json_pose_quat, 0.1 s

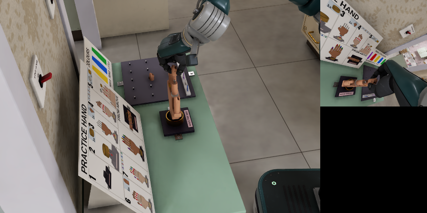R 551 63 242, -8 -24 -97, 95 -31 0, 2, tips 17 35 124, 16 59 125, 7 45 63, -10 43 56, -22 42 51. Base. Camera 527 901 905, 6 -72 -69, -100 -3 -6
{"arm": {"position": [0.551, 0.063, 0.242], "rotation": [0.075, 0.802, 0.584, -0.101], "gripper": 0.002, "thumb": [0.017, 0.035, 0.124], "index": [0.016, 0.059, 0.125], "middle": [0.007, 0.045, 0.063], "ring": [-0.010, 0.043, 0.056], "little": [-0.022, 0.042, 0.051]}, "base": [0.000, 0.000, 0.000]}

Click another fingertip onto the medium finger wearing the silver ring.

{"arm": {"position": [0.551, 0.064, 0.226], "rotation": [0.074, 0.800, 0.586, -0.101], "gripper": 0.000, "thumb": [0.019, 0.062, 0.112], "index": [0.021, 0.031, 0.111], "ring": [-0.010, 0.044, 0.055], "little": [-0.021, 0.041, 0.051]}}
